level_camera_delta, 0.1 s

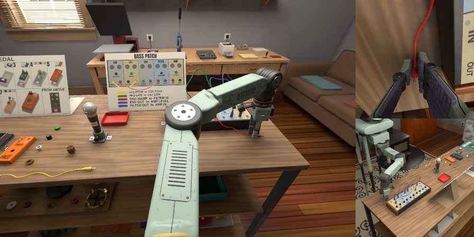R 334 467 536, 9 100 -1, 17 0 99, 10. Base. Head -4 36. Camera 1336, 0 59 81, 100 0 0

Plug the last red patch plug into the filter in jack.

R499480499500501501490 B500500500
